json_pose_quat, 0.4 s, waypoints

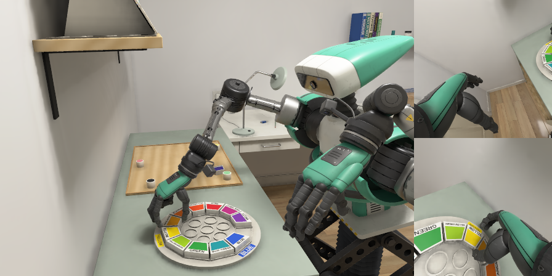R 588 45 67, 0 1 -100, 98 20 0, 56, tips 15 11 124, 24 82 126, 7 82 125, -10 40 61, -21 40 56. L 336 387 255, 0 0 -100, -96 -29 0, 96, tips 15 12 123, 21 -106 124, 4 -106 125, -13 -107 122, -28 -104 102. Base. Camera 586 853 570, -12 -94 -32, -99 14 -2
{"right": {"position": [0.588, 0.045, 0.067], "rotation": [0.000, -0.633, -0.774, -0.003], "gripper": 0.056, "thumb": [0.015, 0.011, 0.124], "index": [0.024, 0.082, 0.126], "middle": [0.007, 0.082, 0.125], "ring": [-0.010, 0.040, 0.061], "little": [-0.021, 0.040, 0.056]}, "left": {"position": [0.336, 0.387, 0.255], "rotation": [0.000, 0.803, -0.596, 0.001], "gripper": 0.096, "thumb": [0.015, 0.012, 0.123], "index": [0.021, -0.106, 0.124], "middle": [0.004, -0.106, 0.125], "ring": [-0.013, -0.107, 0.122], "little": [-0.028, -0.104, 0.102]}, "base": [0.000, 0.000, 0.000]}

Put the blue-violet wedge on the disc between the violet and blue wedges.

{"right": {"position": [0.533, -0.076, 0.086], "rotation": [0.002, -0.435, -0.900, -0.002], "gripper": 0.055, "index": [0.024, 0.082, 0.125], "ring": [-0.010, 0.040, 0.066], "little": [-0.021, 0.040, 0.058]}, "left": {"position": [0.336, 0.386, 0.255]}}
